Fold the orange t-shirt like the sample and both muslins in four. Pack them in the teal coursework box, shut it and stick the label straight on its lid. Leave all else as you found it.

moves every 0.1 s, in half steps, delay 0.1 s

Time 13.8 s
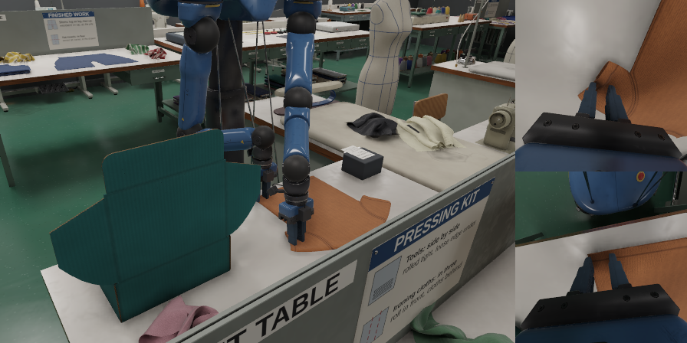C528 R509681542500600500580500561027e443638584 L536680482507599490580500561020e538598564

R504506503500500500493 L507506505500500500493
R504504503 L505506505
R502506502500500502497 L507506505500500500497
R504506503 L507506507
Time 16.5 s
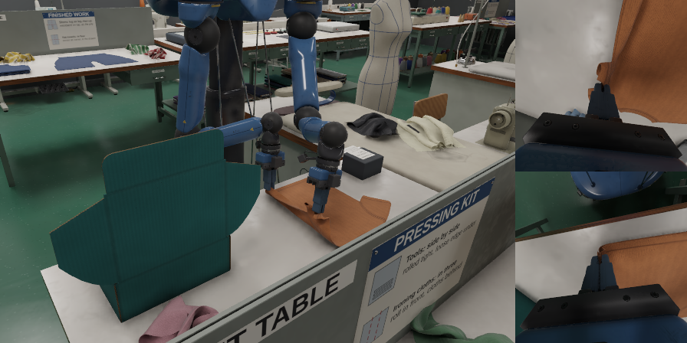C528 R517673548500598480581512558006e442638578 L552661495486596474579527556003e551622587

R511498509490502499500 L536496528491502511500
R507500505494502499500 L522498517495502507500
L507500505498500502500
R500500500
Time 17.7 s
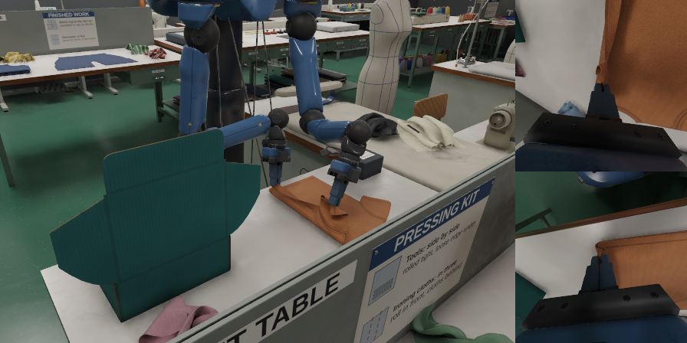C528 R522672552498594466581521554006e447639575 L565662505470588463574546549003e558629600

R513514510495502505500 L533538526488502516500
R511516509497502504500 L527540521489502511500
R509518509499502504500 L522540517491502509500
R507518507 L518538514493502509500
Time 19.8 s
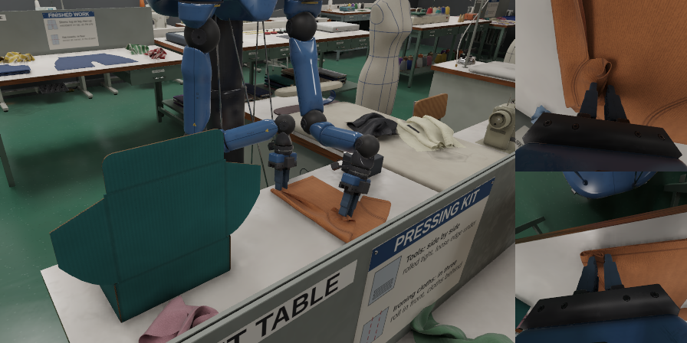C528 R528678556499597478581514558016e451639575 L578677514477592468577537552018e559632606

R509500509509498495500 L513504510517496478500
R511502509509498493500 L516502512516498480500
R511502511507498493500 L522500517512498484500
R514500512505498495500 L529500521509498489500
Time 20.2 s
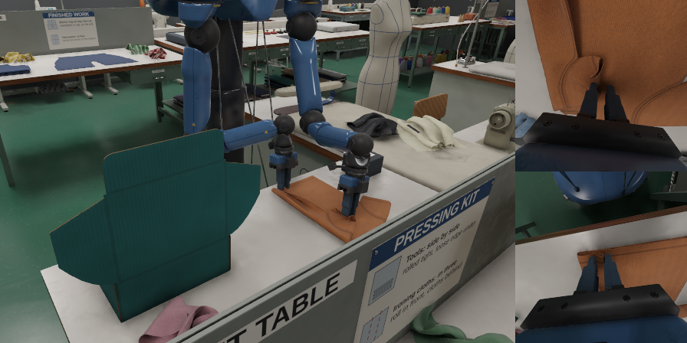C528 R530679558504599486580505560016e450639575 L581678517493598480580518558018e558631603

R518500514505500495500 L531500524507498491500
R518496514503500494504 L530496527507498491503
R509476507497500492500 L524474527502498488500
R502454500491500491508 L516448528500500484506
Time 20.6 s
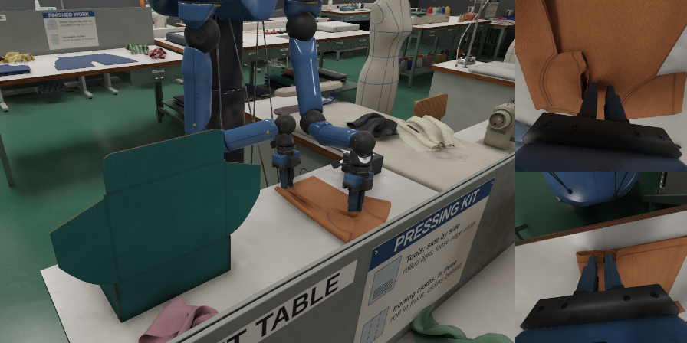C528 R534678561509599488580500560016e451639575 L588677522501599485580509560018e558631604

R496446499487500492500 L512436531498498484500
R496448499487500492500 L510440529498498486500
R498468500 L508464517
R500490500498500498500 L503490506501500496500
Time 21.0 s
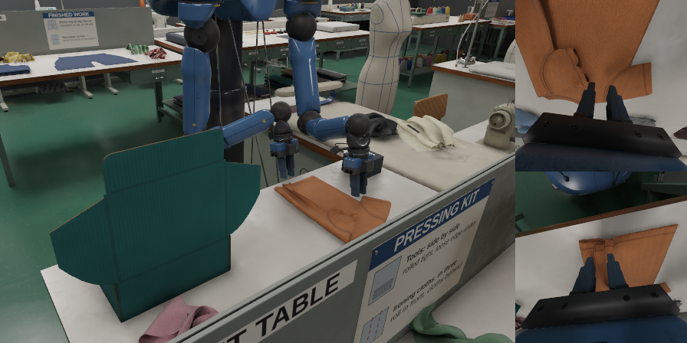C528 R533667561515597480580500560024e450639575 L590664528512598483580501560024e556633608

hold
L500502498500500500500
hold
hold
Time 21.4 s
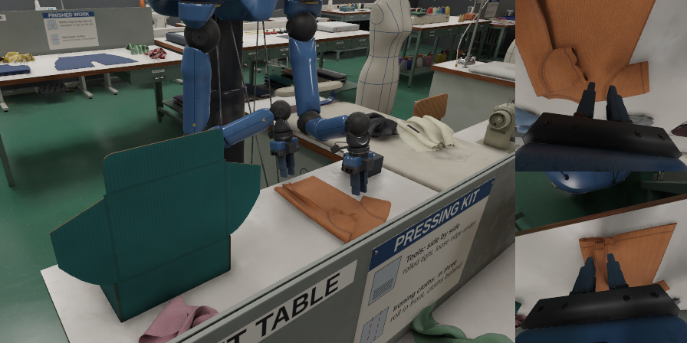C528 R533667560515597479580500560024e450639575 L591664528513598483580500560024e556633609

hold
hold
R495508495510498501493 L499498538
R488518487518498500487 L498496579498500498503
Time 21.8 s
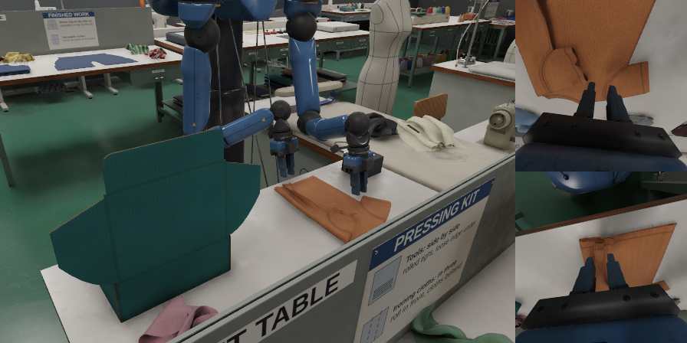C528 R533667561515597480580500560024e450639575 L590664529513598483580500560024e556633609

R484522488520498501500 L496496595
R483520490520498501483 L496494593498500498504
R482520488522498501500 L496496593498500498500
R484522486520498501500 L495498589498500498505
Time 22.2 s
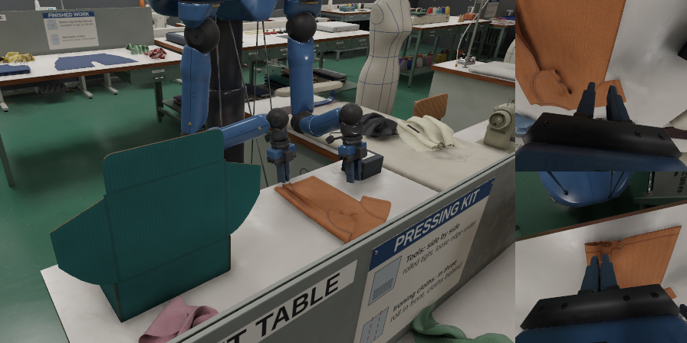C528 R530671558515599497579490561004e448639577 L590663550514597481580500560028e551638624

R493520491512500500500 L488504580
R498518498504500501500 L481510573
R498518500 L478512569
R500518500500500502500 L476510567
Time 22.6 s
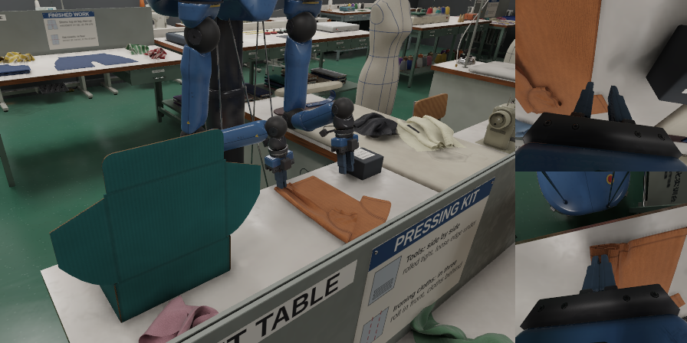C528 R528676556514599505579486560004e447639578 L587664567514597480580501560029e544640641

R500518500502500502500 L476510567
R500516500502500500507 L480510563
R500510500 L487506538
hold
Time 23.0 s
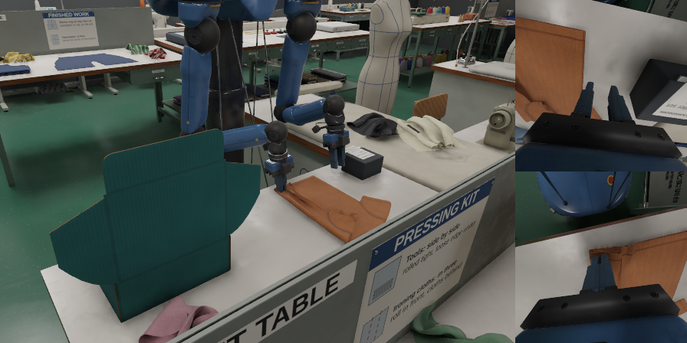C528 R528680556513599506579486560004e447639579 L582666581514597480580501560029e535638655

L500502500
R500502498500500500508
hold
R498500500500500500507
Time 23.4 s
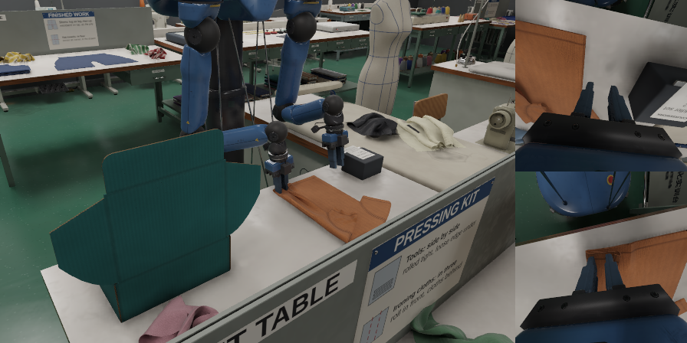C528 R528680556513599506579486560018e447639579 L582667581514597480580500560029e534638657

hold
R500502500500500500508
R500500500
R500500500500500502507
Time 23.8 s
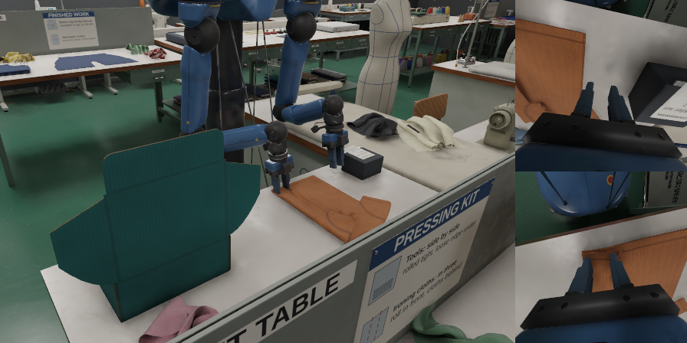C528 R528679556513599506578486560033e447639579 L582667582514597480580500560029e534638657

hold
R500500500500500500508
hold
R498500500500500500507
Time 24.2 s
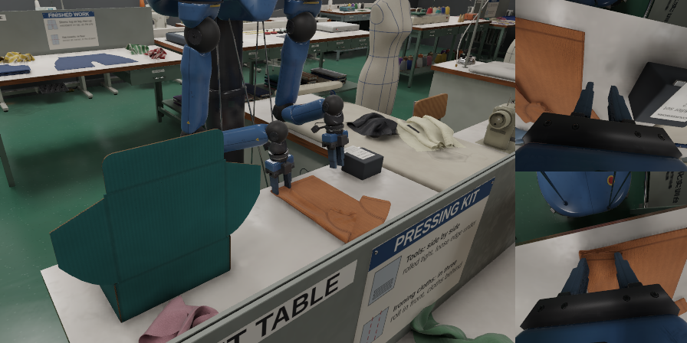C528 R528679556513599506579486560047e447639578 L582667581514597481580500560029e534638657

hold
R500498500500500500507
hold
hold
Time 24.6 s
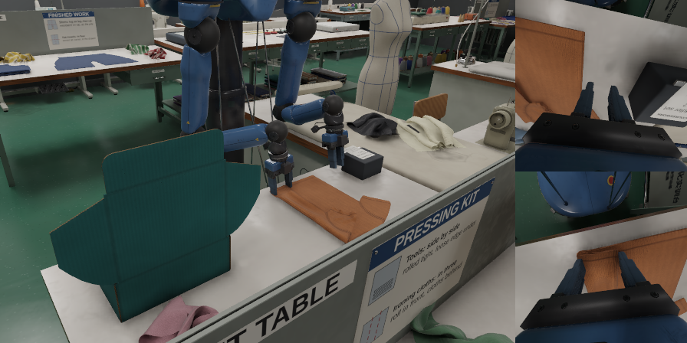C528 R528679556513599506579486560061e447639578 L582667581514597481580500560029e534638657

hold
R500496500
R502480498496500497500
R502462498491500493500
R502456498489500491500
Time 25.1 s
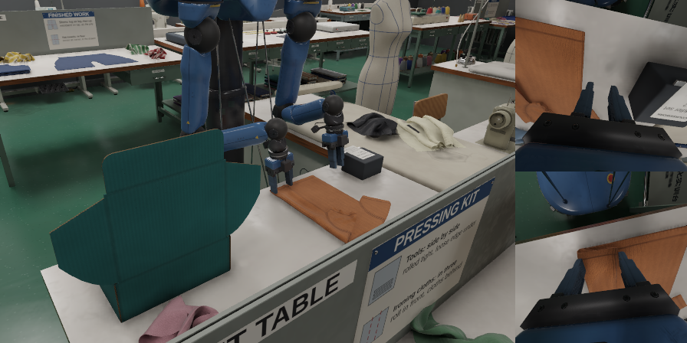C528 R528676556514599504578486561061e447639578 L582667581514597481580500560029e534638657

R502458498489500491500
R500474500
hold
R500500500500500500500
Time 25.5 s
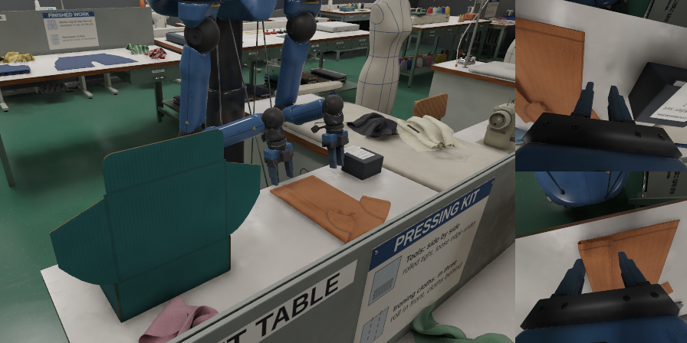C528 R529669556519598498578486561061e445639578 L582667581514597480580500560029e534638657

hold
R506498497500500500496
R532496484498500500500 L492502503502500502500
R561494470496500500492 L486506504504500501500
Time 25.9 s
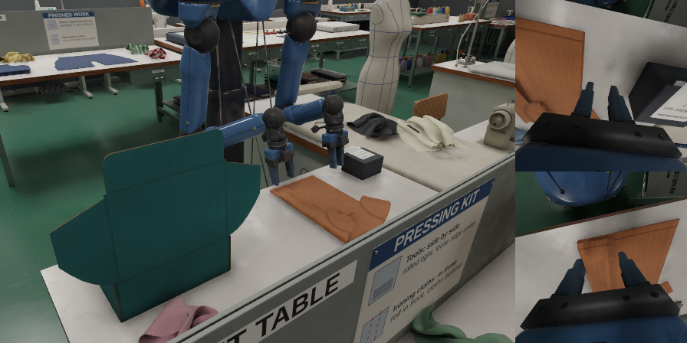C528 R530669555519598497578486561060e446639578 L581667582514597481580500560029e534638657

R574490463494502501500 L484508504504500503500
R576490462494502501495 L484508502504500503500
R576490462494500501500 L482506504504500503500
R574490463494500501496 L480506504504500503500
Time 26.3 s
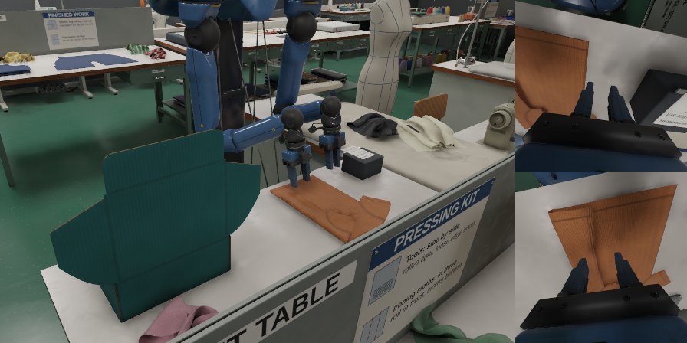C528 R546667547518598493578489561048e462640573 L578668582512598484580500560029e534637658

R574488463 L480506504504500503500
R574490463496500499496 L482506504504500503500
R574490463494500499500 L484506504504500503500
R574492466494502501497 L482508504504500503500
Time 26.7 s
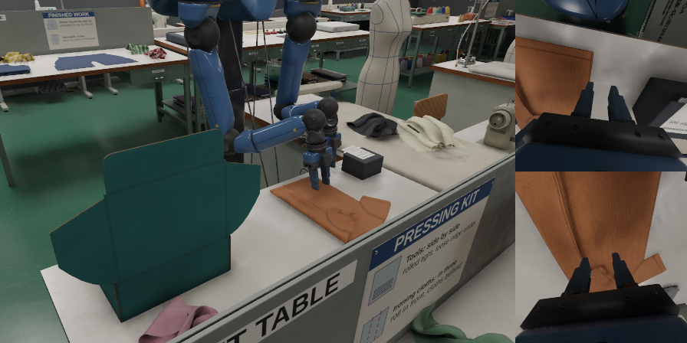C528 R562665539518598490578492562040e479637568 L574670583510599488580500560029e535637659

R583504484496502502500 L478510501505500505500
R589518503500500504500 L476512499505500505500
R593524515503500506500 L475514497507500505500
R593526517501500506495 L473516497507500505500
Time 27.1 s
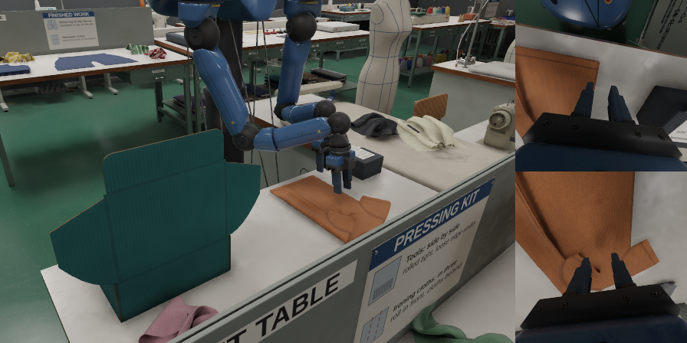C528 R581667536515598489579495561037e495631564 L569672583507599491580500560029e536637659

R593526515501500506500 L473516497507500505500
R591526515503502506500 L475514497505500505500
R578522514503502506500 L478512499505500505500
R568518512500500504500 L482510498504500503500
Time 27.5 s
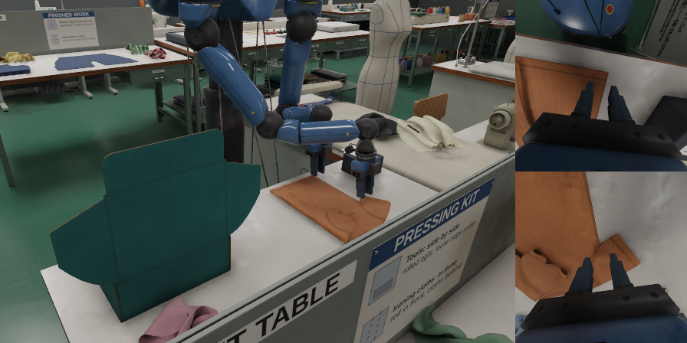C528 R601673539509599490580499560032e515619562 L564676583503600496580500561029e538638659

R558516509500500502500 L484508498504500503500
R533508506500500500497 L490504499
R510502503
L498500500
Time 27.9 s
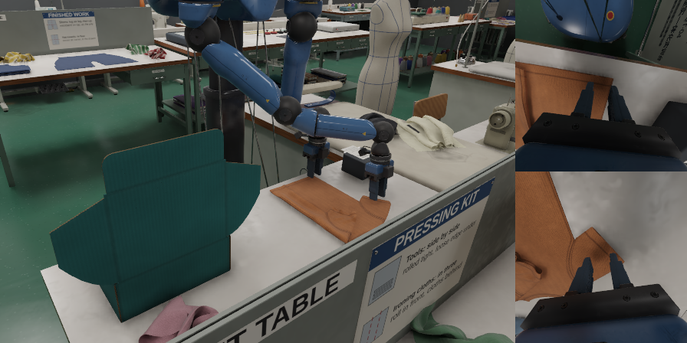C528 R611675541507599490580501560032e529605561 L561677582501600499580500560029e539638658

R500500500502500500500
hold
hold
hold
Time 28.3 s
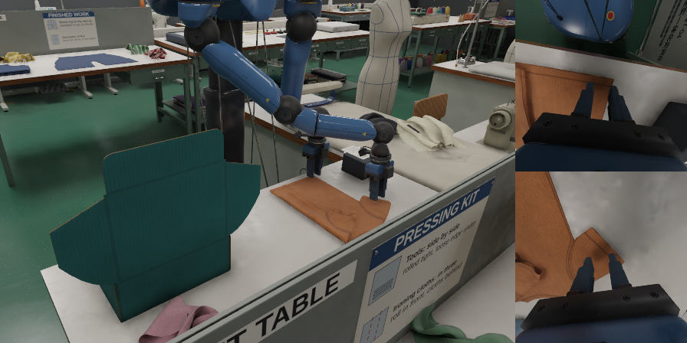C528 R611676541507599491580500560029e529605561 L561677583501600499580500561029e539638658

R516510496496500499500 L500508502
R531522492493500495500 L498516502502500502500
R528520495 L498516502
R512514497 L498512502
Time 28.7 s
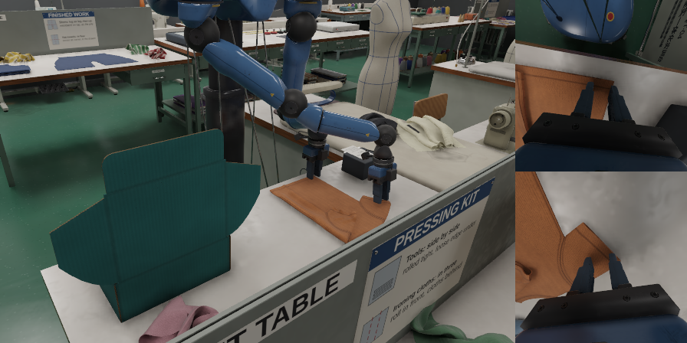C528 R615679540509599488580500560029e533599561 L560679583500600500580500561029e539638658

R504510498 L498508500
R500508498e528446495 L498508500500500500497
R496506499e524452495 L500506500500500500496
R496506499500500500496e510478497 L500506500502500500505
